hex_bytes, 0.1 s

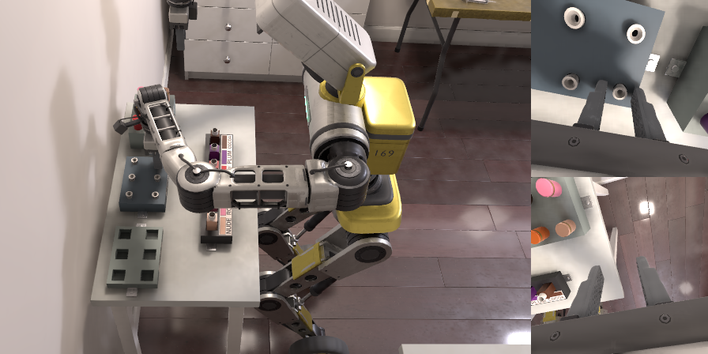R -160 949 1277, 0 100 0, -3 0 100, 40. L -194 1101 971, 0 100 0, -3 0 100, 30. Base. Camera 1153, 6 76 64, 100 -8 0

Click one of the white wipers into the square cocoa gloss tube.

800800800800800800A24800800806800800800FFF800800800
